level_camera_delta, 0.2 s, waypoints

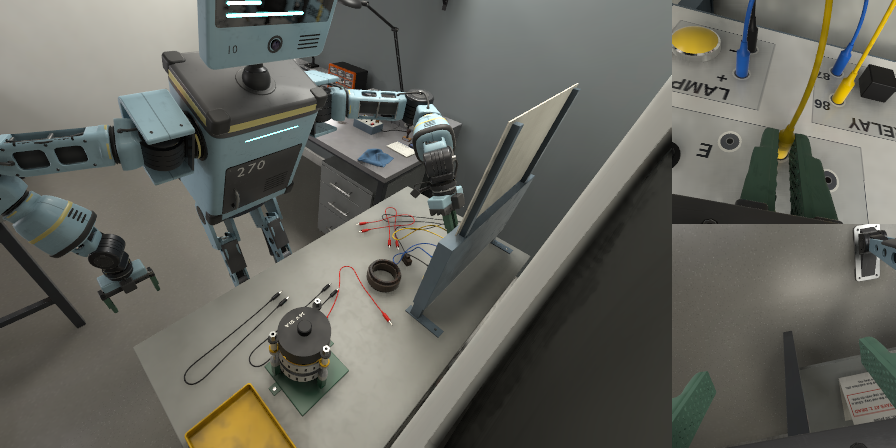R -544 847 562, 1 100 2, 72 -2 69, 110. L 392 578 657, 38 84 -39, 72 1 70, 10. Base. Camera 1563, 6 66 75, 100 -9 0

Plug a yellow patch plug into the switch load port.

R502500498500500500500 L506500495497500498490 B500500500
